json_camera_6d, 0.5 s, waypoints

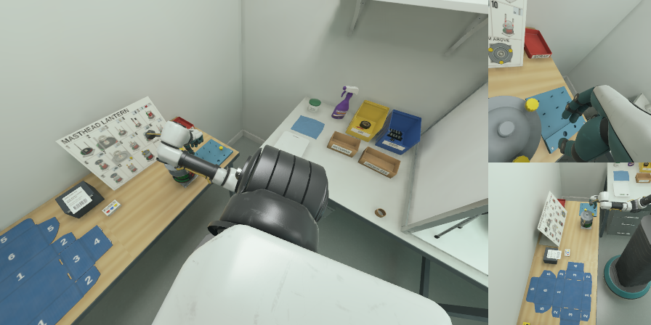R -233 -63 743, -1 58 81, 4 -81 58, 28, tips 12 25 124, 24 67 125, 7 69 125, -10 40 60, -22 40 54. Base. Head -69 54. Camera 1553, 0 -59 -81
{"arm": {"position": [-0.233, -0.063, 0.743], "rotation": [-0.999, -0.039, 0.021, 0.044, -0.811, 0.584], "gripper": 0.028, "thumb": [0.012, 0.025, 0.124], "index": [0.024, 0.067, 0.125], "middle": [0.007, 0.069, 0.125], "ring": [-0.010, 0.040, 0.060], "little": [-0.022, 0.040, 0.054]}, "base": [0.000, 0.000, 0.000], "head": [-1.196, 0.940]}

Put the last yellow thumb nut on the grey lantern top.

{"arm": {"position": [-0.150, -0.126, 0.868], "rotation": [-0.974, 0.185, -0.133, -0.228, -0.789, 0.571], "gripper": 0.030, "thumb": [0.014, 0.024, 0.124], "index": [0.024, 0.069, 0.125], "middle": [0.006, 0.070, 0.125], "ring": [-0.010, 0.041, 0.065], "little": [-0.022, 0.040, 0.058]}, "base": [0.000, 0.000, 0.000], "head": [-1.195, 0.940]}
